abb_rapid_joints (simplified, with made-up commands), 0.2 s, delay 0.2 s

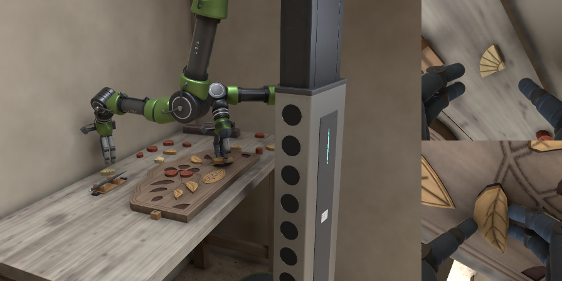R joints -44 -16 109 39 -100 82, 225 10 47, 1 0 -100, 83 -55 1, 31, tips 0 -24 144, 12 25 146, -12 24 146. L joints 11 8 86 25 -62 139, 572 275 61, 0 0 -100, 91 -42 0, 59, tips 0 39 145, 12 -37 146, -12 -37 147. Torso joints 730. Base. Camera -679 1157 560, 61 -73 -29, -77 -63 -3
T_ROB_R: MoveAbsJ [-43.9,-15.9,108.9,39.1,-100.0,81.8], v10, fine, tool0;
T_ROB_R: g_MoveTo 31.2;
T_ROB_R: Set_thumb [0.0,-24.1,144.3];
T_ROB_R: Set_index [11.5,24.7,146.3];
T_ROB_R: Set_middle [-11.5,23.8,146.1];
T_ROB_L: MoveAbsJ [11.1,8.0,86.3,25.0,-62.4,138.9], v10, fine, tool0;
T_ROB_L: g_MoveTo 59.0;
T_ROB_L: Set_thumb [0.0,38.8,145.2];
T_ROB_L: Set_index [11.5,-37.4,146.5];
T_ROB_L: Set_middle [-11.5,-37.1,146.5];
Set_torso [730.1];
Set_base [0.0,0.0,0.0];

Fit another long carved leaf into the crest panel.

T_ROB_R: MoveAbsJ [-43.8,-15.7,106.0,38.7,-98.0,79.9], v60, fine, tool0;
T_ROB_R: g_MoveTo 16.5;
T_ROB_R: Set_thumb [0.0,-18.0,142.6];
T_ROB_R: Set_index [11.5,19.6,144.6];
T_ROB_R: Set_middle [-11.5,18.6,145.0];
T_ROB_L: g_MoveTo 60.6;
T_ROB_L: Set_thumb [0.0,38.7,145.2];
T_ROB_L: Set_index [11.5,-37.6,146.5];
T_ROB_L: Set_middle [-11.5,-37.5,146.5];
Set_base [0.1,-0.1,0.0];
